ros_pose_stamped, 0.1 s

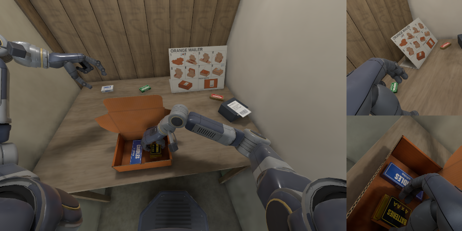R 352 94 48, 0 0 -100, -8 100 0, 52, tips 16 6 124, 24 73 125, 7 73 125, -10 43 56, -22 42 51. L 530 319 307, 3 -43 -90, -80 53 -28, 62, tips 15 -8 124, 24 -85 126, 6 -85 126, -10 -40 66, -21 -39 59. Base. Head 0 50. Camera 111 2 574, 64 0 -77, 0 -100 0
right_pose: {position: {x: 0.3521, y: 0.0942, z: 0.0484}, orientation: {x: 0.042, y: -0.999, z: -0.001, w: 0.000}}
right_gripper: {position: 0.0524}
right_thumb: {thumb_x: 0.0159, thumb_y: 0.0056, thumb_z: 0.1243}
right_index: {index_x: 0.0241, index_y: 0.0732, index_z: 0.1254}
right_middle: {middle_x: 0.0068, middle_y: 0.0728, middle_z: 0.1255}
right_ring: {ring_x: -0.0099, ring_y: 0.0426, ring_z: 0.0557}
right_little: {little_x: -0.0218, little_y: 0.0417, little_z: 0.0505}
left_pose: {position: {x: 0.5300, y: 0.3192, z: 0.3070}, orientation: {x: 0.440, y: -0.871, z: 0.202, w: 0.086}}
left_gripper: {position: 0.0623}
left_thumb: {thumb_x: 0.0148, thumb_y: -0.0079, thumb_z: 0.1244}
left_index: {index_x: 0.0237, index_y: -0.0851, index_z: 0.1257}
left_middle: {middle_x: 0.0063, middle_y: -0.0854, middle_z: 0.1255}
left_ring: {ring_x: -0.0096, ring_y: -0.0403, ring_z: 0.0659}
left_little: {little_x: -0.0210, little_y: -0.0389, little_z: 0.0594}
base: {forward: 0.0000, left: 0.0000, turn_left: 0.000}
head: {pan: 0.001, tilt: 0.870}

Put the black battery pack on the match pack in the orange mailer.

right_pose: {position: {x: 0.3522, y: 0.0923, z: 0.0880}, orientation: {x: 0.042, y: -0.999, z: -0.001, w: 0.000}}
right_gripper: {position: 0.0721}
right_thumb: {thumb_x: 0.0159, thumb_y: -0.0040, thumb_z: 0.1243}
right_index: {index_x: 0.0241, index_y: 0.0893, index_z: 0.1255}
right_middle: {middle_x: 0.0068, middle_y: 0.0893, middle_z: 0.1255}
right_ring: {ring_x: -0.0099, ring_y: 0.0410, ring_z: 0.0597}
right_little: {little_x: -0.0213, little_y: 0.0402, little_z: 0.0535}
left_pose: {position: {x: 0.5299, y: 0.3193, z: 0.3070}, orientation: {x: 0.440, y: -0.871, z: 0.202, w: 0.085}}
left_gripper: {position: 0.0620}
left_thumb: {thumb_x: 0.0149, thumb_y: -0.0078, thumb_z: 0.1244}
left_index: {index_x: 0.0237, index_y: -0.0846, index_z: 0.1257}
left_middle: {middle_x: 0.0063, middle_y: -0.0850, middle_z: 0.1256}
left_ring: {ring_x: -0.0097, ring_y: -0.0405, ring_z: 0.0656}
left_little: {little_x: -0.0215, little_y: -0.0397, little_z: 0.0589}
